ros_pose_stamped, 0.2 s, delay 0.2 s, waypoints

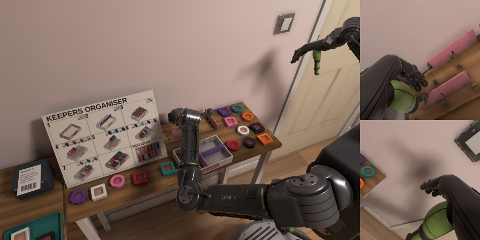R 450 -333 1077, 0 0 -100, 100 0 0, 96, tips 15 -12 123, 21 106 124, 4 106 125, -13 107 122, -28 104 102. L 637 193 844, 18 -3 -98, -96 19 -19, 8, tips 15 -35 124, 24 -59 125, 6 -58 125, -10 -40 66, -22 -39 59. Base. Camera -24 613 1621, 61 -39 -69, -54 -84 -1
right_pose: {position: {x: 0.4502, y: -0.3328, z: 1.0774}, orientation: {x: -0.707, y: -0.707, z: 0.000, w: 0.001}}
right_gripper: {position: 0.0960}
right_thumb: {thumb_x: 0.0149, thumb_y: -0.0119, thumb_z: 0.1231}
right_index: {index_x: 0.0211, index_y: 0.1056, index_z: 0.1242}
right_middle: {middle_x: 0.0039, middle_y: 0.1062, middle_z: 0.1253}
right_ring: {ring_x: -0.0126, ring_y: 0.1067, ring_z: 0.1216}
right_little: {little_x: -0.0282, little_y: 0.1043, little_z: 0.1022}
left_pose: {position: {x: 0.6369, y: 0.1933, z: 0.8445}, orientation: {x: -0.634, y: 0.768, z: -0.072, w: 0.060}}
left_gripper: {position: 0.0079}
left_thumb: {thumb_x: 0.0151, thumb_y: -0.0355, thumb_z: 0.1244}
left_index: {index_x: 0.0239, index_y: -0.0586, index_z: 0.1251}
left_middle: {middle_x: 0.0062, middle_y: -0.0582, middle_z: 0.1250}
left_ring: {ring_x: -0.0101, ring_y: -0.0403, ring_z: 0.0658}
left_little: {little_x: -0.0217, little_y: -0.0393, little_z: 0.0594}
base: {forward: 0.0000, left: 0.0000, turn_left: 0.000}

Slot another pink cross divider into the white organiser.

right_pose: {position: {x: 0.4503, y: -0.3325, z: 1.0775}, orientation: {x: -0.707, y: -0.707, z: 0.000, w: 0.000}}
left_pose: {position: {x: 0.6352, y: 0.1943, z: 0.8205}, orientation: {x: -0.633, y: 0.768, z: -0.072, w: 0.061}}
left_thumb: {thumb_x: 0.0148, thumb_y: -0.0346, thumb_z: 0.1244}
left_index: {index_x: 0.0239, index_y: -0.0587, index_z: 0.1251}
left_middle: {middle_x: 0.0062, middle_y: -0.0591, middle_z: 0.1251}
left_ring: {ring_x: -0.0102, ring_y: -0.0405, ring_z: 0.0648}
left_little: {little_x: -0.0215, little_y: -0.0390, little_z: 0.0591}
base: {forward: 0.0000, left: -0.0006, turn_left: 0.000}
